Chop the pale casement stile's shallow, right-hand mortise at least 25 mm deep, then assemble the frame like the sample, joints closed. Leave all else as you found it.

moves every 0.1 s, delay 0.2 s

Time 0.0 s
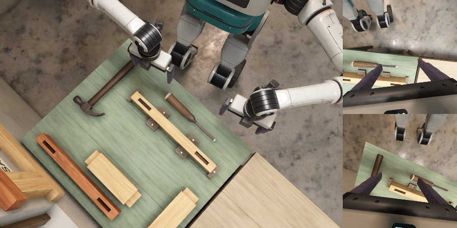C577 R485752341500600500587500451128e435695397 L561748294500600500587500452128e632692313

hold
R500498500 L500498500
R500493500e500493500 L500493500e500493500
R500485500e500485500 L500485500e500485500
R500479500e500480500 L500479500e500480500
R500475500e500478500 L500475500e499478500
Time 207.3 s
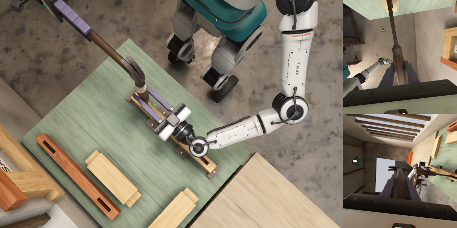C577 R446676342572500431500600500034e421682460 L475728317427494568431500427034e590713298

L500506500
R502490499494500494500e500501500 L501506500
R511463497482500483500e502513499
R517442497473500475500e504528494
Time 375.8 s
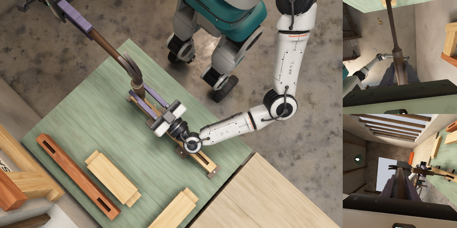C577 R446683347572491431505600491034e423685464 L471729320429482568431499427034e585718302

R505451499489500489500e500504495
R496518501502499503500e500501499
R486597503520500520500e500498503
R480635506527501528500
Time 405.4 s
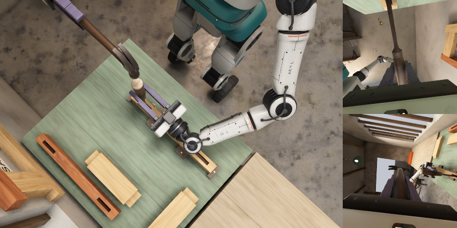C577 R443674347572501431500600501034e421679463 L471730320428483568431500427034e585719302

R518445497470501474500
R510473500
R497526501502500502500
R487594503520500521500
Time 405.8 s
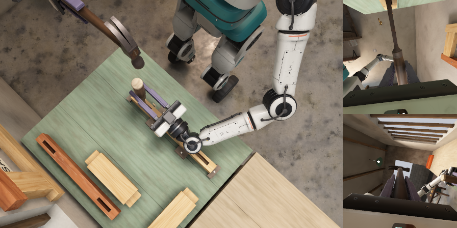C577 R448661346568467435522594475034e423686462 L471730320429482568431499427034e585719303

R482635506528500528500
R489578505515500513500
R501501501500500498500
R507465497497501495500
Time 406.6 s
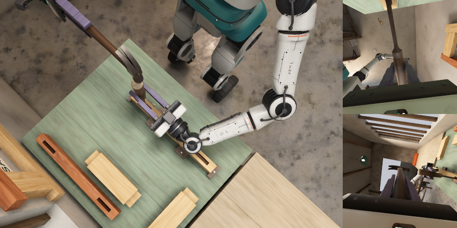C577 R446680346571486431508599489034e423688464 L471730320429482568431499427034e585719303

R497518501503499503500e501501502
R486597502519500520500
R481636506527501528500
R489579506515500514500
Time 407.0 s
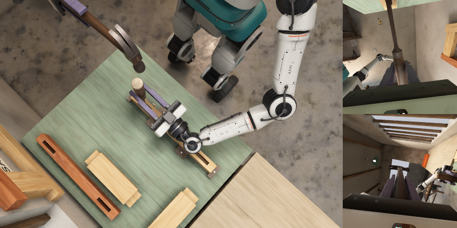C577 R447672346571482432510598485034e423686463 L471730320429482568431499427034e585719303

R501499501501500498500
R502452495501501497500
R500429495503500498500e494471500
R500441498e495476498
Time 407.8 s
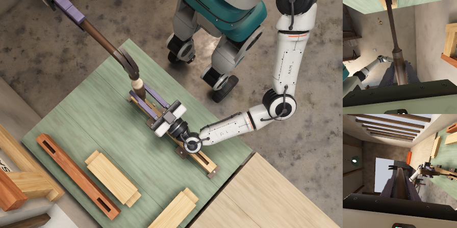C577 R443676346572503431498600502034e422680463 L471730320429482568431499427034e585719303

hold
R502492500494500494500
R512465500482500483500
R519445501472500475500
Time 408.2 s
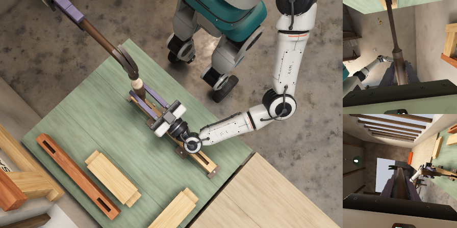C577 R443675346572500431500600500034e422680463 L471730320429482568431499427034e585719303

R511472502
R499525501501500502500
R487595502520500521500
R481635506528500528500e498491501
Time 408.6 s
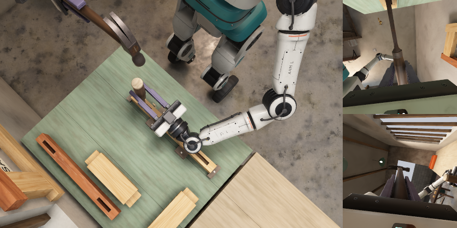C577 R448668347570473433517596479034e423688463 L471730320429482568431499427034e585719303

R489577505515500514500e499495500
R502500500500500498500e501500503
R507466497497501495500e500495505
R509446496492500492500e499495502
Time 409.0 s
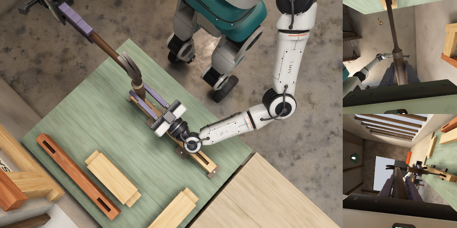C577 R443697348572498431499600496036e423687463 L471730321429482568431499427034e585719303

R511414496484500484500e499498498 L501506500
R511407497480500480500e500505495
R505450500488500489500e500504496 L500505500
R497519501503499502500e500500500
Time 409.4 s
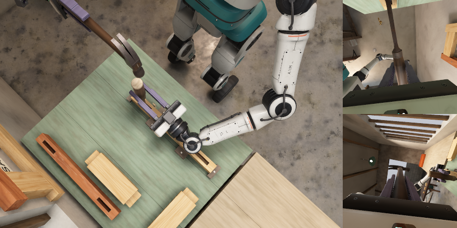C577 R448669347569475433516597480034e423686464 L471730320429482568431499427034e585719303

R486597502520500519500e500496504 L500506500
R480636505527501528500e500499501
R489578504515500514500e501505499
R500498500501500499500e500500500
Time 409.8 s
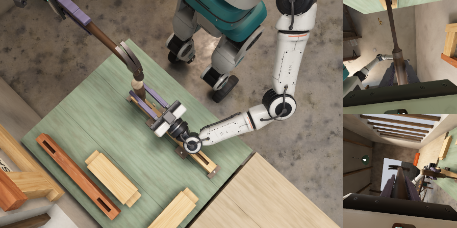C577 R445690347572499430499600497034e423685464 L471730320429482568431499427034e585719303

R502451495504500500500e497480505
R501425494503500499500e494473499
R500441497e496480498
R499478499e499494499
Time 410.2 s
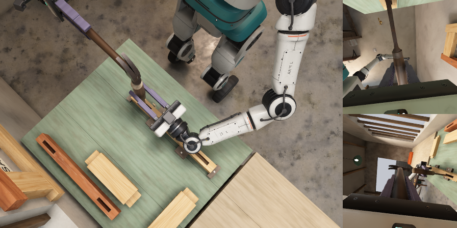C577 R443684347572498431501600498034e423685464 L471730320429482568431500427034e585719303

Re500502499 L500505500
hold
R503491500494500494500
R512465499482500484500
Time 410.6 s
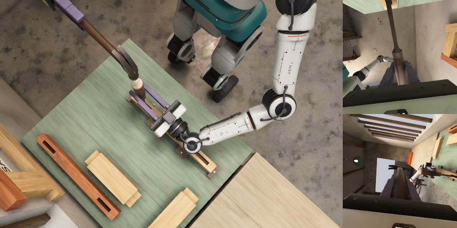C577 R443675347572501431499600500034e422679463 L471730320429482568431499427034e585719303

R518444499473500475500
R510471501483499484500
R499524501502499502500
R487595502520500521500
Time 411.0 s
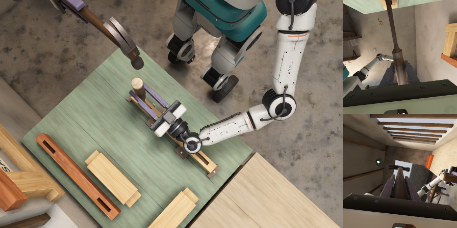C577 R449662347568467435522594475034e423688463 L471730320429482568431499427034e585719303

R481635506527501529500 L500506500
R489578505514501514500
R501501500500500498500 L501505500
R507466497497500495500
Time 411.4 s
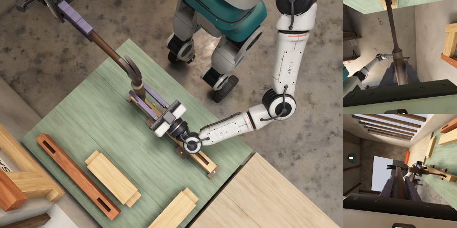C577 R443697348572502431496600498039e423686464 L471730321429482568431499427035e585719303

R510445496493500491500
R511414496484500484500e498493499
R511407497480500480500e498498494
R505451499489500489500e500502496
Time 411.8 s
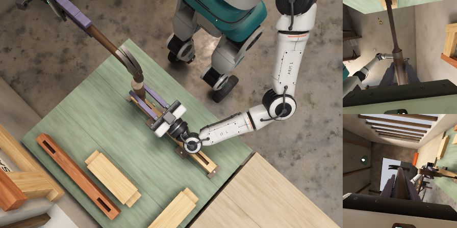C577 R447675347571480432512598484034e423687464 L471730320429482568431499427034e585719303

R497518501503499503500e501501501
R486597502519500519500e500496504
R480636505527501528500e500498502
R489578505515500514500e501503501
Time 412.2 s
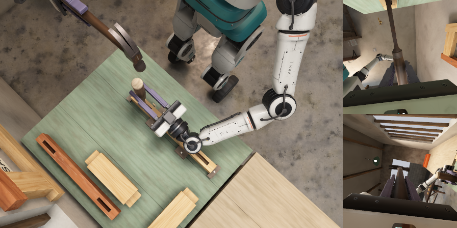C577 R447672347571481433512598484034e423686463 L471730320429482568431499427034e585719303

R500498500501500498500e501501502
R502451496501501498500e497485502
R500428495502500498500e495475500
R500442498e496482497 L501506500
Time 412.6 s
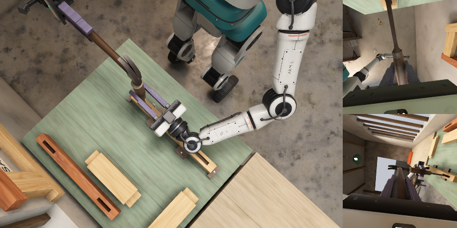C577 R444693348572498431500600497034e423687463 L471730321429482568431499427034e585719303

R500478499499500498500e499495499
Re500501500 L500505500
hold
hold
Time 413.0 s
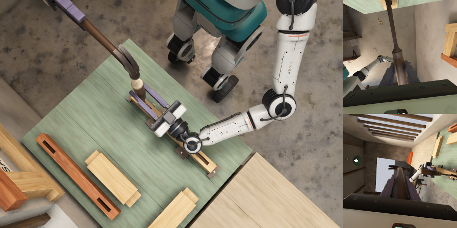C577 R444676347572501431499600501034e422680463 L471730320429482568431499427034e585719303

R511465500482500484500
R518442500470500473500
R510470502
R498526501502500502500
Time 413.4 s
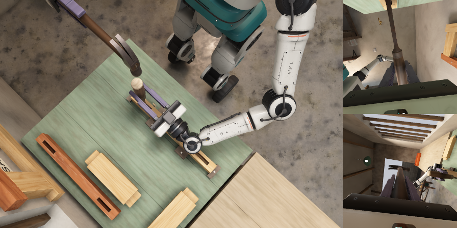C577 R447665347571479432514598483034e422682464 L471730320429482568431499427034e585719303

R487595502520500521500 L500506500
R481634505527501529500
R489577504515500514500
R501501500500500498500 L501505500
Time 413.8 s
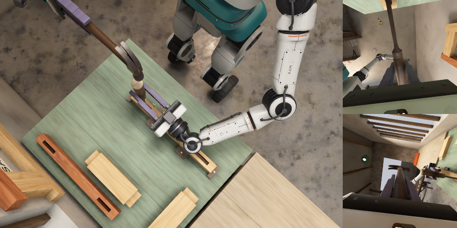C577 R445691348572499431499600497034e423686464 L471730320429482568431499427034e585719303

R507466497497501495500
R510446496493500491500
R511414497484500484500e498492499
R511407498480500480500e499499496
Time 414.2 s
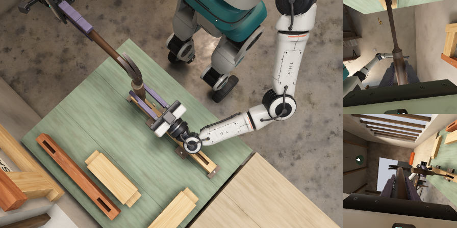C577 R445689347572492431504600493034e424689464 L471730320429482568431499427034e585719303

R505451500489500489500e500502497
R497519501503499502500e500501500
R486596501519500519500e500497503
R480636504527500528500e500499500
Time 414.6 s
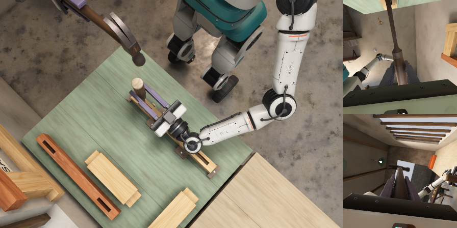C577 R449664347569470434520595477034e423687463 L471730320429482568431499427034e585719303

R489578504515500515500e500502498
R501498500501501499500e501500503
R502451496502501498500e498485505
R500427495502500498500e495476500
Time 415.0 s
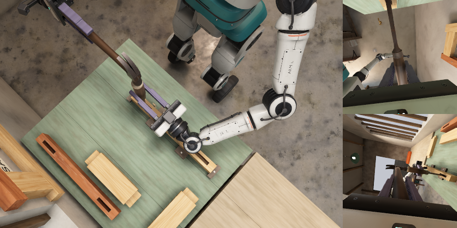C577 R443697348573498431499600496036e423688463 L471730321428482568431499427034e585719303

R500440497499500498500e496481498
R500478499e499493500
Re500501499
R499495500497500497500
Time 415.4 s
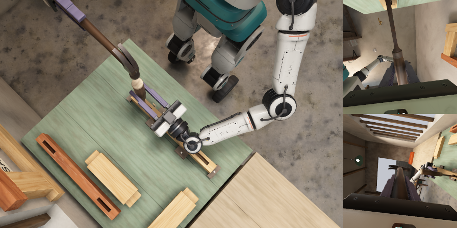C577 R444676347572500431500600500034e422680463 L471730320429482568431499427034e585719303

R501497500
R503492500495500495500
R512465499482500484500
R518445500472500475500
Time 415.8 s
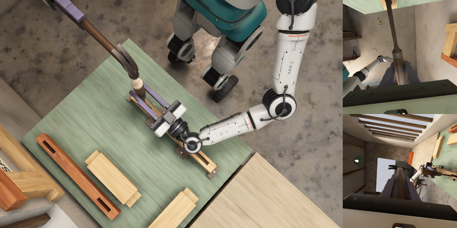C577 R443675347572500431500600500034e422680464 L471730320429482568431499427034e585719303

R510473501
R498525501502499502500
R488595502520500521500
R482635506527501528500
